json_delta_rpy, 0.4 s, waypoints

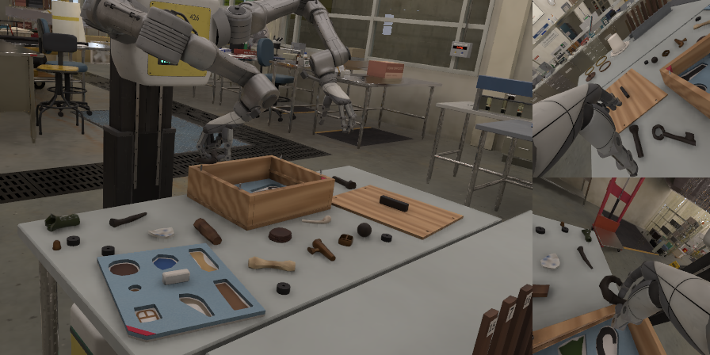R 397 -36 148, -2 -3 -100, -72 -70 3, 3, tips 18 38 121, 22 66 123, 7 48 68, -11 46 61. L 378 484 214, 0 0 -100, -100 0 0, 104, tips 9 10 133, 25 -112 135, 6 -113 135, -11 -113 131. Base. Camera 1472 -844 529, -69 66 -30, 66 74 10

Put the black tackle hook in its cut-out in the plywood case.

{"right": {"position": {"x": 2.4, "y": 53.2, "z": -7.0}, "rotation": {"roll": 0.5, "pitch": -0.3, "yaw": -30.5}, "grip": 0.00, "thumb": {"thumb_x": 3.0, "thumb_y": 21.7, "thumb_z": -9.2}, "index": {"index_x": 0.4, "index_y": -20.9, "index_z": -11.4}, "middle": {"middle_x": 0.0, "middle_y": -0.2, "middle_z": 0.0}, "ring": {"ring_x": -0.8, "ring_y": -0.4, "ring_z": 0.1}}, "left": {"position": {"x": 0.0, "y": -0.2, "z": -0.1}, "rotation": {"roll": 0.1, "pitch": 0.1, "yaw": 0.0}}, "base": {"forward": -0.2, "left": 0.1, "turn_left": 0.0}}
